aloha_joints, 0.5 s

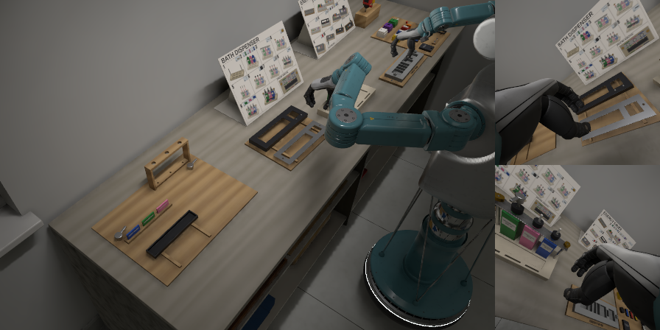R joints 115 59 -104 118 -116 68 -114, 519 -251 224, 0 0 -100, 100 -1 0, 35, tips 15 22 124, 24 72 125, 7 72 125. L joints 99 53 -86 118 56 -92 86, 520 252 223, 0 0 -100, -92 -39 0, 32, tips 15 -24 124, 24 -70 125, 6 -71 126. Torso joints 292. Base. Camera -205 1242 1139, 52 -46 -72, -66 -75 1
[1.726, 0.929, -1.494, 2.057, 0.975, -1.607, 1.496, 0.33, 0.015, -0.024, 0.124, 0.024, -0.070, 0.125, 0.006, -0.071, 0.126, 2.000, 1.034, -1.821, 2.068, -2.026, 1.193, -1.985, 0.37, 0.015, 0.022, 0.124, 0.024, 0.072, 0.125, 0.007, 0.072, 0.125, 0.292, 0.000, 0.000, 0.000]

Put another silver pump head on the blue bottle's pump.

[1.725, 0.929, -1.494, 2.056, 0.975, -1.606, 1.495, 0.33, 0.015, -0.024, 0.124, 0.024, -0.070, 0.125, 0.006, -0.070, 0.126, 2.000, 1.032, -1.821, 2.067, -2.026, 1.194, -1.985, 0.37, 0.015, 0.022, 0.124, 0.025, 0.072, 0.125, 0.007, 0.072, 0.125, 0.292, 0.020, 0.156, 0.000]
